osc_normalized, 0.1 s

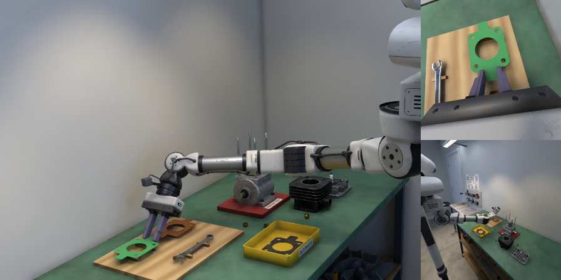R 909 129 37, 0 65 -76, 100 -1 -1, 25. Base. Camera -60 1241 680, 54 -80 -25, -84 -55 -6

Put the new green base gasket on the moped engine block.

[-0.041, -0.076, 0.080, -0.001, 0.000, -0.134, 0.79, 0.000, 0.000, 0.000]
